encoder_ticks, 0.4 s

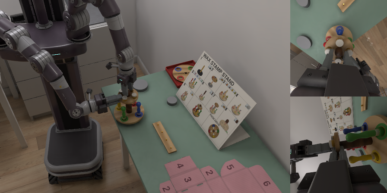R joints -45 98 3 48 -63 -75 117, 338 367 148, -25 97 0, -1 0 -100, 11. L joints 39 22 36 101 -1 21 15, 325 409 187, 0 1 -100, 80 -60 -1, 35. Torso joints 877. Base. Camera 1444 370 1279, -70 8 -71, 11 99 0
1531,3163,2082,2597,1336,1195,3383,11,2495,2296,2461,3195,2032,2287,2219,35,877,0,0,2048

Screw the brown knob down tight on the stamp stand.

1530,3163,2083,2598,1339,1196,3382,0,2496,2298,2464,3190,2040,2287,2756,0,877,0,0,2048
